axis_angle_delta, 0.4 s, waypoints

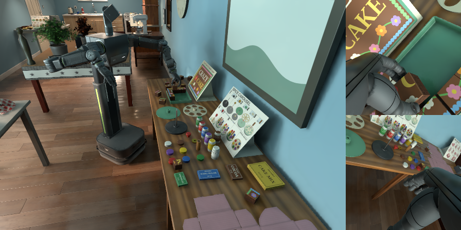R 393 -379 288, 0 0 -100, 100 0 0, 81, tips 13 -10 103, 18 89 104, 3 90 105, -11 90 102, -24 88 86. L 566 213 102, -22 -15 -96, -81 -52 27, 40, tips 13 -13 105, 20 -65 105, 5 -66 105, -8 -35 48, -18 -35 43. Base. Camera 1364 -1234 806, -42 74 -53, 87 50 2

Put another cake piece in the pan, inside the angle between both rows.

right position: 0.0 0.0 0.0; thumb: 0.0 0.0 0.0
left position: 0.7 -0.3 -0.9; rotation: 0.07 -0.06 1.00 5.0; gripper: 2.5; thumb: 0.1 -0.8 -0.1; index: -0.1 0.4 -0.1; middle: 0.0 0.3 -0.1; ring: 0.0 0.0 0.0; little: 0.0 0.0 0.0
base: 0.0 0.0 0.0
